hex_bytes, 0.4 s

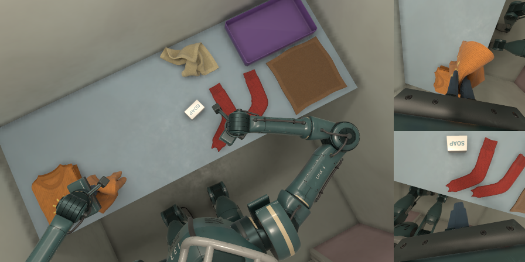R 126 1039 136, 0 100 1, 54 -1 84, 0. L -342 981 -68, -9 98 16, 44 18 -88, 6. Base. Camera 2061, 0 99 13, 100 0 0

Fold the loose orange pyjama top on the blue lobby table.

800800800800800800FB27EA8CA7DD7E5801804F42800800800
